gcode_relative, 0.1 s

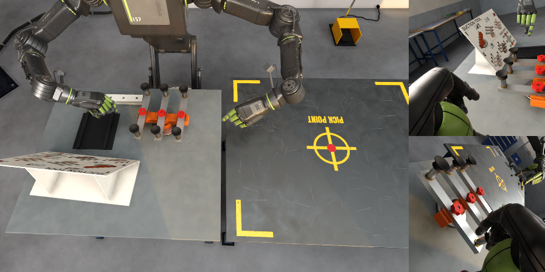R 435 -157 172, 14 22 -97, -26 95 18, 38, tips 15 11 124, 15 83 126, 6 44 74, -10 40 66, -21 39 60. L 466 336 221, -18 -46 -87, -58 76 -29, 41, tips 15 -7 127, 15 -82 129, 6 -44 72, -10 -40 64, -21 -39 58. Base. Camera 927 274 965, -45 -4 -89, -4 100 -3

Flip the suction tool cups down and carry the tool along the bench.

T1 G91 G1 X-2.9 Y3.9 Z-3.7 A1.5 B-1.5 C3.5 S39.2
T2 G91 G1 X4.3 Y0.7 Z-5.4 A1.1 B-2.4 C-3.1 S54.7
T2 M100 (thumb) 0.0 -1.6 0.0
